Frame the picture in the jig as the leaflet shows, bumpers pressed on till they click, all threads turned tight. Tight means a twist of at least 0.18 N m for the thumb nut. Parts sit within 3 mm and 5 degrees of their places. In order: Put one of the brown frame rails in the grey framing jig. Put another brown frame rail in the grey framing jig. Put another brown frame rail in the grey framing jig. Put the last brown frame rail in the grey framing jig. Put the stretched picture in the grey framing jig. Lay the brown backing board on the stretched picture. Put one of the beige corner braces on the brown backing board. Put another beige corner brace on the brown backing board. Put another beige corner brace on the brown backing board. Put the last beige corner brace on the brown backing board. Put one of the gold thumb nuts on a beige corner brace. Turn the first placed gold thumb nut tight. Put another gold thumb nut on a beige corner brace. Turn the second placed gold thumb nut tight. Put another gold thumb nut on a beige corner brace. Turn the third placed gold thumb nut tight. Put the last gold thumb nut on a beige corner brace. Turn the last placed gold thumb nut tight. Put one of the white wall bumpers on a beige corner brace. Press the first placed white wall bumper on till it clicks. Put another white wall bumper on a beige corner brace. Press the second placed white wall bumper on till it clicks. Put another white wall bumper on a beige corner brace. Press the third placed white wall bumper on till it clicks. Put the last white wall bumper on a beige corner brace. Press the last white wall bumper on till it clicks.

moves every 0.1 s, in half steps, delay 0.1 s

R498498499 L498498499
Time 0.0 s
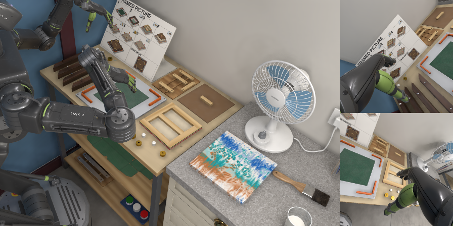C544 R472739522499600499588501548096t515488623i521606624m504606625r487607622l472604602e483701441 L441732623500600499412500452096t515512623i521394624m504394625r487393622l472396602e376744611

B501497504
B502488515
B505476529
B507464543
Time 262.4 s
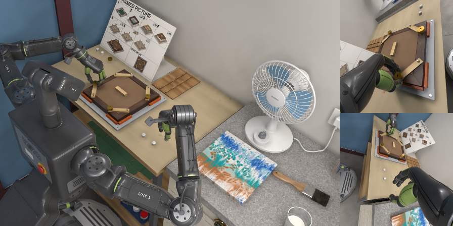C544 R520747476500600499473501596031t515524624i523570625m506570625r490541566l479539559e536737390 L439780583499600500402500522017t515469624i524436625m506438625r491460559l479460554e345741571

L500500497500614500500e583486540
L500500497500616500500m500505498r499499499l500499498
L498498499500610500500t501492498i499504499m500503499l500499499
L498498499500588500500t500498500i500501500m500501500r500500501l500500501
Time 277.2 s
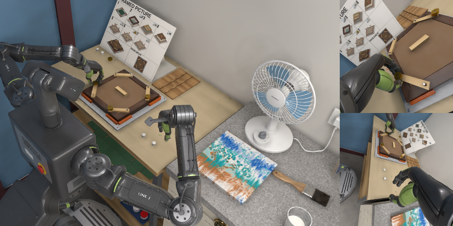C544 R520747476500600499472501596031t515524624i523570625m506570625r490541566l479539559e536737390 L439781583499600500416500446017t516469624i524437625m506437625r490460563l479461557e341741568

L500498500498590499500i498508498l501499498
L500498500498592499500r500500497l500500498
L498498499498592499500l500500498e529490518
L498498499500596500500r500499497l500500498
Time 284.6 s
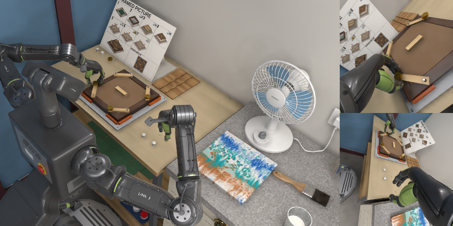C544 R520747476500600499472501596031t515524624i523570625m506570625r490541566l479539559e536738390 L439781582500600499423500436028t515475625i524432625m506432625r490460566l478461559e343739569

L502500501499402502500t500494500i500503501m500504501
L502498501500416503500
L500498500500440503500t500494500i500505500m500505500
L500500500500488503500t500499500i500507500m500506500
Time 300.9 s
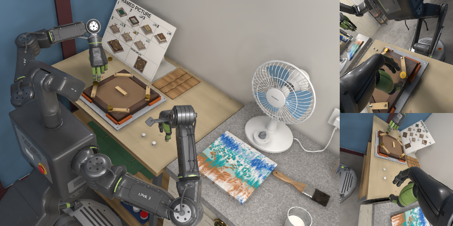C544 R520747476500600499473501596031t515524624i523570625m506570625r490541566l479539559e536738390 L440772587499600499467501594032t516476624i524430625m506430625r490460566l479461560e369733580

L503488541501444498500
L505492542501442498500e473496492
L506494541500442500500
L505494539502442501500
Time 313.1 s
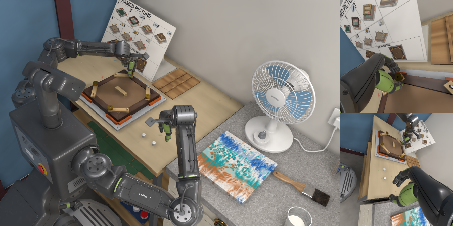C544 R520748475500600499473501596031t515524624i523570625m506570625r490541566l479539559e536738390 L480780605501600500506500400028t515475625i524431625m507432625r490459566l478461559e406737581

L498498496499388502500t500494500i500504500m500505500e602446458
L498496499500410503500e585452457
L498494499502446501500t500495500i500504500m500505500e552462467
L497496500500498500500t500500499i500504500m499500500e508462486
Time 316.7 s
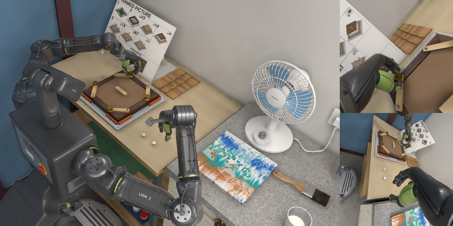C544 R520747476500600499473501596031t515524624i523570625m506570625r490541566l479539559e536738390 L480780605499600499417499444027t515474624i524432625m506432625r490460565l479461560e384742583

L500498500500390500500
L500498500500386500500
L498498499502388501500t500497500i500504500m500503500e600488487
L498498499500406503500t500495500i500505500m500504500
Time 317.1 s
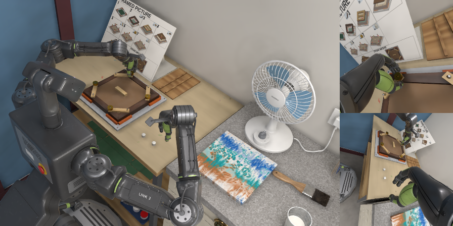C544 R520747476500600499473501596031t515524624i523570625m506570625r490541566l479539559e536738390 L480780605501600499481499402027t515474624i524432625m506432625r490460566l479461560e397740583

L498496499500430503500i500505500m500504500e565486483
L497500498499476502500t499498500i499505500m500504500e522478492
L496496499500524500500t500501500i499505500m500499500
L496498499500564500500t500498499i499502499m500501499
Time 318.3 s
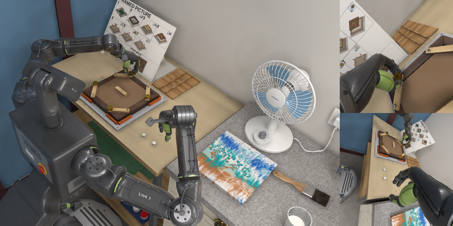C544 R520747475500600499473501596031t515524624i523570625m506570625r490541566l479539559e536738390 L480780605499600499409499459017t516470624i523439625m506437625r491460561l479460555e383743583

L499498502498590499500r500499497l500499498e528512504
L499498502498594499500
L499498502498598499500
L500498500498602499500t499490498i500505499m500504499l500499499
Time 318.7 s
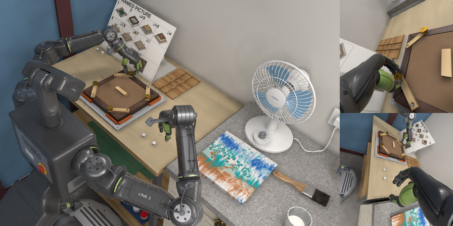C544 R520747476500600499473501596031t515524624i523570625m506570625r490541566l479539559e536737390 L480780605499600500401499517017t516470624i524439625m506437625r490459558l479459553e389745583

L500498500498588499500t500496499i500502499m500502499l500500499
L501498498498562499500t500501500i500499500m500499500r500500501l500500501
L501498498500518500500t500503500i499497500m500497500
L500498497500472500500t499503500i499496500m500496500e464500510
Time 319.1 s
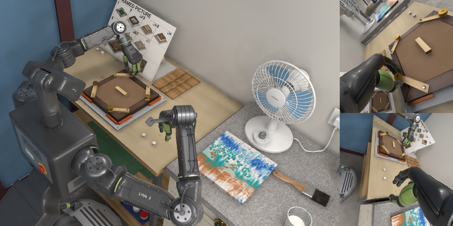C544 R520748476500600499473501596031t515524624i523570625m506570625r490541566l479539559e536737390 L480780605499600499430500571020t517472625i524437625m506436625r491459558l478459553e407744581

L497498500500432500500m500497500
L496498499500408500500i500498500m500499500
L497498498501402498500i500498500r500500502l500501501
L500496497500404497500t499501500m500499500r500502503l500501504e433484501
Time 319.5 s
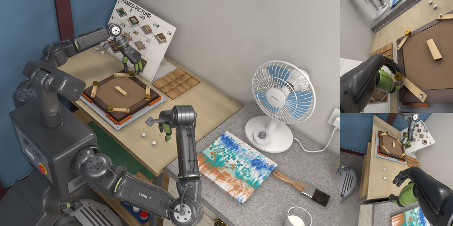C544 R520747476500600499473501596031t515524624i523570625m506570625r490541566l479539559e536738390 L480781605498600500403499526026t516474624i523434625m506433625r491459559l478459553e389745584

L501496498500408497500r500502503
L498498499498410499500r500501503l501501504
L498498499500410500500e500492500
L498498499500404500500m500500501r500500502
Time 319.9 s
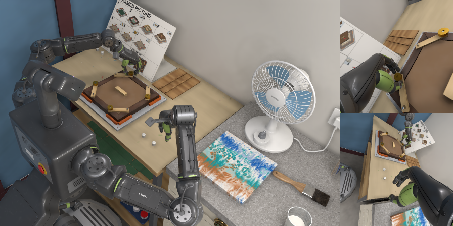C544 R520747476500600499473501596031t515524624i523570625m506570625r490541566l479539559e536738390 L480780605499600499406499467028t516474624i523432625m506432625r491461562l478460557e383742583

L501498498500400500500l500500501
L500496500500396500500r500500502l500500501
L500496500500394500500
L498498499502392501500r499499501e590480490
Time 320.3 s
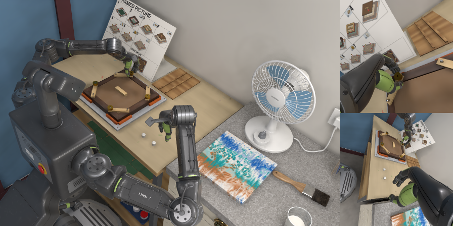C544 R520747476500600499473501596031t515524624i523570625m506570625r490541566l479539559e536738390 L480780605501600499460499408028t516475624i523432625m506432626r491461565l479461559e395740583

L498498499500398503500t499495500i501504500m500506500r499499501
L498496499500418503500
L498500496499444502500t500495500i500505500m500506500e552486485
L497500498500492500500t501500500i500505500m500501499
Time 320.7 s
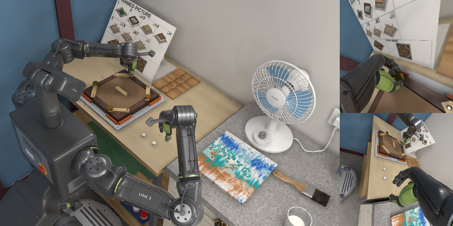C544 R520748475500600499473501596031t515524624i523570625m506570625r490541566l479539559e536738390 L480780605501600500521500402021t515472625i524435625m506436626r490460566l479461560e408738581

L497498498500538500500t500501500i500505500e467484507
L496500499499574502500t500496499i500501500m500504499
L496498499499596502500t500490498i499502499m500505499r500499499l500500499
L497498500500606500500t500485496i499504498m500507498r500500497l501500497
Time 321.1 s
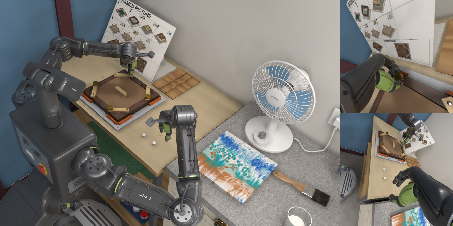C544 R520747475500600499473501596031t515524624i523570625m506570625r490541566l479539559e536738390 L480780605500600500492500400019t516471625i524438626m506437626r490460566l479461560e398735582

L497498500498606499500t500485496i499506498
L497498500498602499500r500500497l501499497
L497498500500600497500t499486496r500500497l501500497
L499498502500596497500l500500498
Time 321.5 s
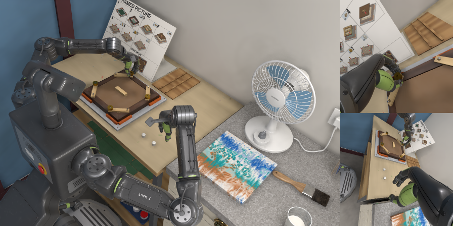C544 R520747475500600499473501596031t515524624i523570625m506570625r490541566l479539559e536738390 L480780605499600499425499434017t516470625i524438625m507437626r490460562l479460556e384740583

L499498502498590499500r500500497l500500498
L499498502498588499500
L499498502500590497500r500499497l500499498
L499498502500592497500
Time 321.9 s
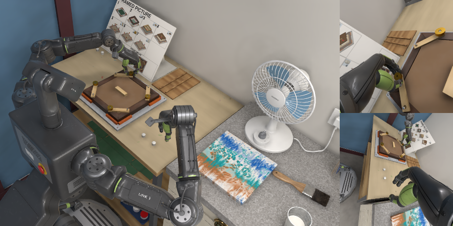C544 R520747475500600499473501596031t515524624i523570625m506570625r490541566l479539559e536738390 L480781605499600499401499487017t516470625i524438625m507437626r490460559l479460554e385743583

L499498502500596500500e578506498
L500498500500598500500t499490497i499504498m500505498l500500499
L500498500498584499500t500497500i500501500m500501500l500500501
L500498500498560499500t500501500i500499500m500499500r500500501l500500501
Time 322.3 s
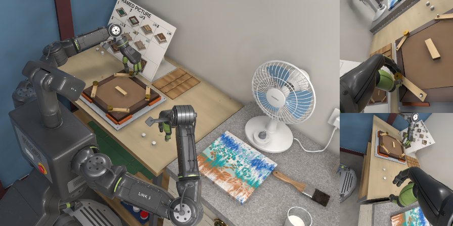C544 R520747476500600499473501596031t515524624i523570625m506570625r490541566l479539559e536737390 L480781605499600500420499560018t516470625i524438625m507437626r490459557l478460552e404744582

L498498499500532500500t499503500i500497500m500496500
Lt499505500i500495500m500494500
Lt498504500i500494500r500500503l500500502
Lt499502499i500497500m500498499r500500504
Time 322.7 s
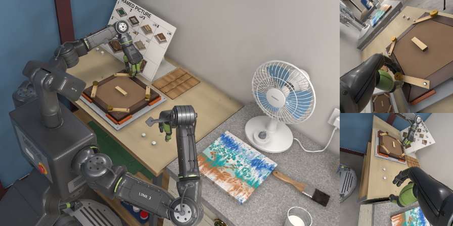C544 R520748476500600499473501596031t515524624i523570625m506570625r490541566l479539559e536737390 L480781605500600500434500575025t516473625i524435625m507433626r490459558l478460553e410744581

L498498499500496500500
L498496499500476500500t500499500r500500502l500500502
L498498499500452500500r500500502e436506516
L496498499500424500500r500500502
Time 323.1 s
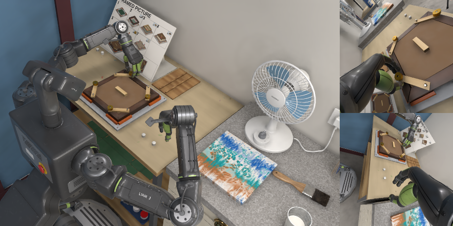C544 R520748475500600499473501596031t515524624i523570625m506570625r490541566l479539559e536737390 L480780605499600500425499566029t515475624i524431625m507431625r490460563l478460556e403744582

L496498499498406499500r500500502l500500502
L497498498500404497500r500500502e418490504
L500498497500408497500r500500502l501501503
L500496497498410499500
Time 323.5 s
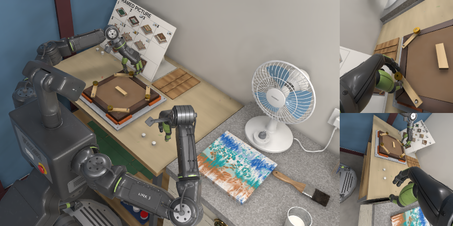C544 R520747476500600499473501596031t515524624i523570625m506570625r490541566l479539559e536738390 L480781605499600500401499514029t516475625i524432625m507431625r490460565l478460558e388744583

L498498499498410499500l501501501
L498498499500412500500
L500498500500408500500
L501498498500402500500
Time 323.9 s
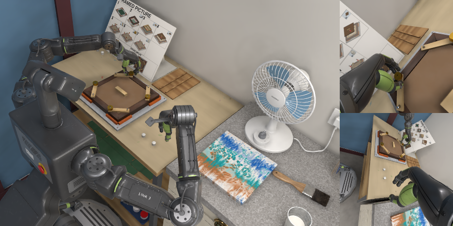C544 R520747476500600499473501596031t515524624i523570625m506570625r490541566l479539559e536738390 L480781605500600499413499450029t516475625i524432625m507431625r490460566l479461560e383740583

L501496498500398500500
L498498499502396501500
L498498499502392501500
L498498499500396500500t499494500i499505500m499504500e594488485
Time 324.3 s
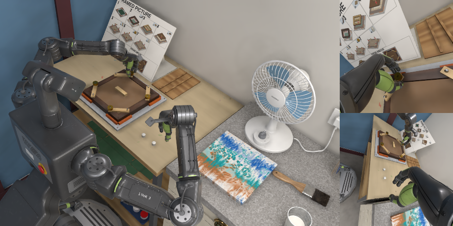C544 R520747476500600499473501596031t515524624i523570625m506570625r490541566l479539559e536738390 L480780605501600500479500402029t516475625i524432625m507431625r490460566l479461560e399737582

L498498499499418502500
L497496498500446503500t500494500i500505500m500504501
L497498498499492502500t500500499i500505500m500504500
L497500500499538502500t501497499i500501500m500501500
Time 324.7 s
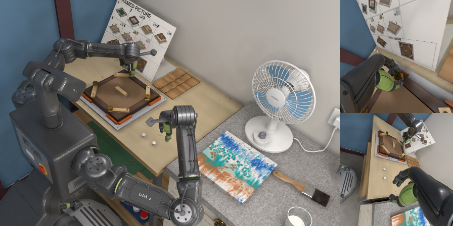C544 R520748475500600499473501596031t515524624i523570625m506570625r490541566l479539559e536738390 L480780605501600500529500404021t514471625i524436626m506434625r490460566l479461560e410736580

L497500500499574502500t501493498i499503499m500503498r500500499l500500499
L496498499500596500500t500487497i499504498m500504498r500500497l500500497e416506515
L496498499498606499500t500485496i499506498m500505498l501500497
L497498500498608499500t499486496r500500497
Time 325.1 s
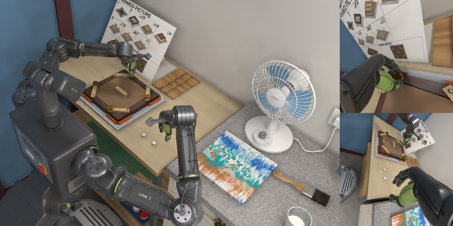C544 R520747475500600499473501596031t515524624i523570625m506570625r490541566l479539559e536737390 L480780605500600500473499404018t516469624i523437625m506436625r490460564l479461558e394738583

L497498500501602498500r500500497l501499498e430512501
L497498500501598498500r500500497l500500498
L499498502498594499500r500500497l500500498
L499498502498590499500t499488496r500500497l500500498
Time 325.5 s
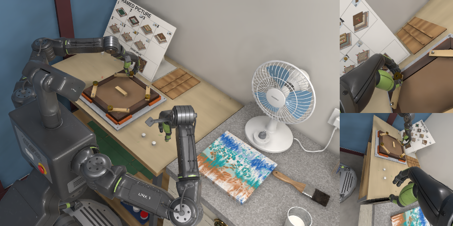C544 R520747475500600499473501596031t515524624i523570625m506570625r490541566l479539559e536738390 L480781605499600500415499448017t516468624i523437625m506435625r490460561l479460555e383741583

L499498502500590497500
L500498503500590497500m500506498r500499497l500499498
L500498503498590499500
L502498501498598499500
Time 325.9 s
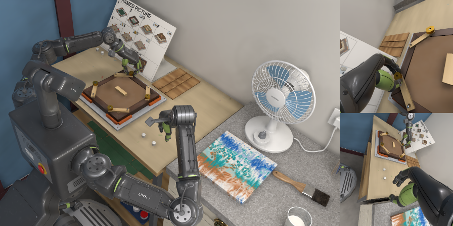C544 R520747475500600499473501596031t515524624i523570625m506570625r490541566l479539559e536738390 L480781605499600500400499503017t516469624i524437625m506436625r490460558l479460553e386744583

L500498500498600499500t499491498i500504499m500504499
L501498498498584499500t500497500i500501500m500501500e597488487
L501498498500554500500t500501500i500499500m500499500r500500501
L501498498500506500500t500503500i500496500m500496500
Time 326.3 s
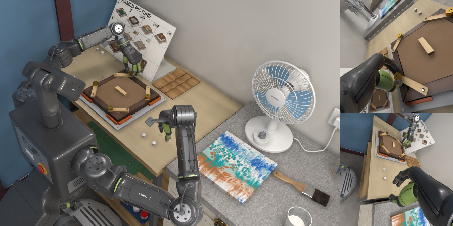C544 R520747476500600499473501596031t515524624i523570625m506570625r490541566l479539559e536737390 L480780605499600500427500569019t517470625i524437625m507436625r491459557l479459552e407744581

L500498497500464500500t499503500i500496500m500495500
L498498499500426500500t499502499m500498500e416506515
L496498499500404500500t499501499
L497496498498404499500i500499500r500500501l500501501
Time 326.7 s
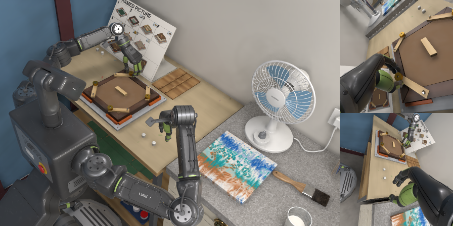C544 R520748476500600499473501596031t515524624i523570625m506570625r490541566l479539559e536738390 L480781605498600500408499540026t516473624i524433625m507432625r491459558l479459552e392745583

L500496497500410497500t499501500r500500503l500500503
L500498497501410498500r500500504l500501503e460478499
L498498499500412500500m500499500
L498498499498410499500l501502503
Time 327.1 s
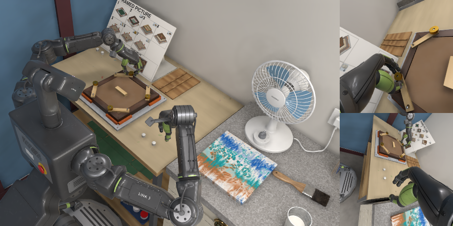C544 R520747476500600499473501596031t515524624i523570625m506570625r490541566l479539559e536737390 L480781605499600500402499481027t515474624i524432625m507432625r491459561l478460554e384742583

L498498499498406499500r499500502
L501496498501404498500l500500502
L500498500502398501500r500500502l500500501
L500498500500394500500r500500502l500500501
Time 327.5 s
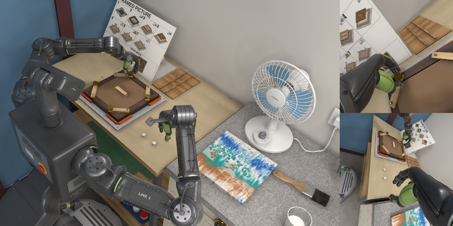C544 R520747476500600499473501596031t515524624i523570625m506570625r490541566l479539559e536737390 L480781605500600499443500418028t515474624i524432625m507431625r490459563l479462558e390738583

L500498500500392500500r500500502l500500501e590484490
L498498499500398503500t500496500i500505500m500505500l500499502
L497496498500416503500
L497496498499446502500t500496500i500506500m500505500
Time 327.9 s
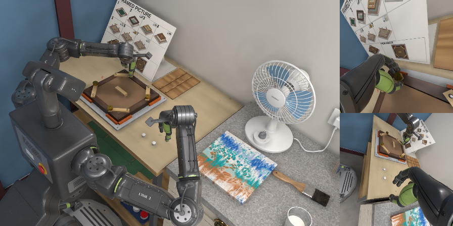C544 R520748475500600499473501596031t515524624i523570625m506570625r490541566l479539559e536738390 L480781605501600500508500400026t515474624i524433626m507432625r490459565l478461559e404736581

L497498498499492502500t500496500i500506500m500501500
L497500498499538502500t500501500i500501500
L496500499500576500500t500496499i499503499m499504499l501500499
L497500500500596500500t500492498i498505498m499506498r500500497l501500497e412500514
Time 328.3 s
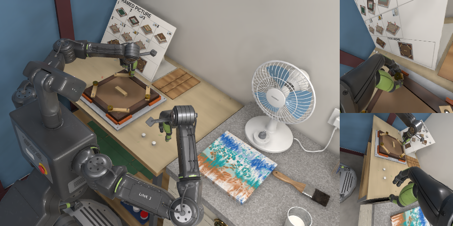C544 R520748475500600499473501596031t515524624i523570625m506570625r490541566l479539559e536738390 L480780605500600500517500402020t516471624i525438626m507435626r490459566l478461560e407737581

L497498500500604500500t500488497i498507498m500506498
L496498499498606499500i499506498r500500497l501500497
L496498499498602499500t500487497i499508498m500506498r500500497l501500497
L497498500500598500500
